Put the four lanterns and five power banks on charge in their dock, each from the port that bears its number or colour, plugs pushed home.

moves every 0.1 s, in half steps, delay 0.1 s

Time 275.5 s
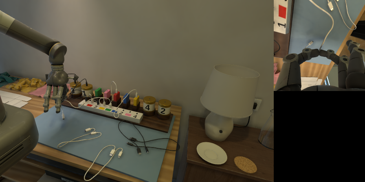C527 R401623451499599485494485401000t500488659i530595676m500507660r470595676e355500392

R516540503
R520538504
R524536504
R526534503
R528532505
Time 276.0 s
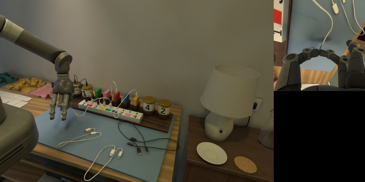C527 R406634451499599486494486401000t500488659i530595676m500507661r470595676e358507397

R527530507
R527528507
R530528505
R530526505
R532524506
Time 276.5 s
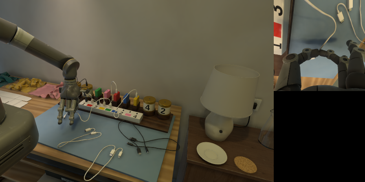C527 R414642453499599486494486401000t500488659i530595676m500507661r470595676e363514402

R532522506
R526518505
R520516504
R512508502
R504502501
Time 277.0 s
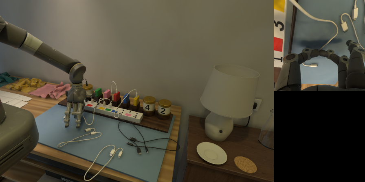C527 R421648454499599486494486401000t500488659i530595676m500507661r470595676e368519406

hold
hold
hold
Rt500512492m500481487
Rt500503497i500507496m500492494r500508496
Rt500486502i500517491m500513502r500520489
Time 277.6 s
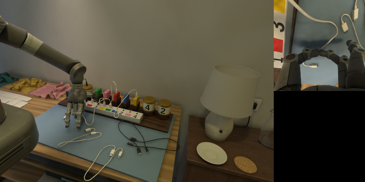C527 R421648455499599486494486401000t500488659i530595676m500507660r470595676e369519406

Rt500474504i500521487m500529504r500520488
Rt500472504i500519487m500532504r500516489
Rt500481503i500513490m500522503r500514489
Rt500491501i500509492m500509501
Rm500502500
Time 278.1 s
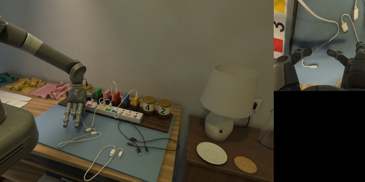C527 R421648455499599486494486401050t500463662i530619661m500536664r470618662e369519406

Rt500499500
Ri500502499
hold
hold
hold
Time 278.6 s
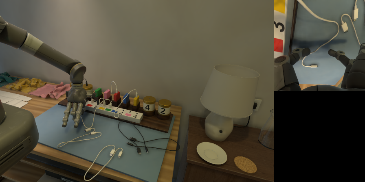C527 R421648455499599486494486401055t500460663i530626656m500538665r470624657e369519406

hold
R500498500
R500484500e494496497
R500468500
R500460500
R502460498
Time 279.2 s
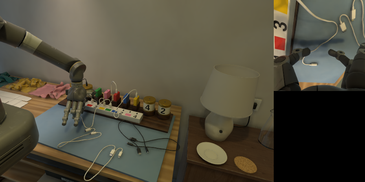C527 R421644455499599486494486401055t500460663i530625657m500538665r470624657e368517406

R502468500
R500476502
R500488500
hold
hold
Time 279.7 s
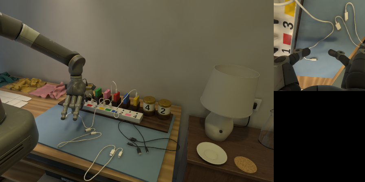C527 R421636455499599486494486401055t500460663i530625657m500538665r470624657e367512404

hold
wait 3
R498482500t500508495m500491495
R496460501498504500500t500512495m500487495
R493440503496516499500t500511496
R493428505492530499500m500494499
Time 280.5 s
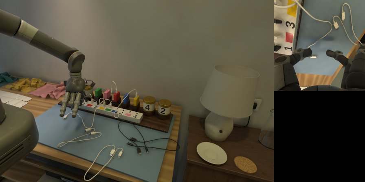C527 R420631455499599485491485401038t500468659i530625657m500529660r470624657e367509403

R493420507489540496500m500495500
R493420507485546495500t500503500m500495500
R486426510485550495500t500505501m500495500
R479434513485550493500
R468446519483548491500
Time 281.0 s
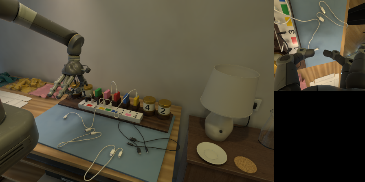C527 R417609457495597476451477416023t500474658i530625657m500521660r470624657e370498401

R459460523481548491500t500499499m500498499
R452482528484548489500t500502498i500497502m500494497r500496503
R450504530484548489500t500500499i500499500m500498499r500500501
R453528526482548489500t500504499i500498502m500495498r500496503
R464548520482546487500t500501501i500502498m500503502r500503498
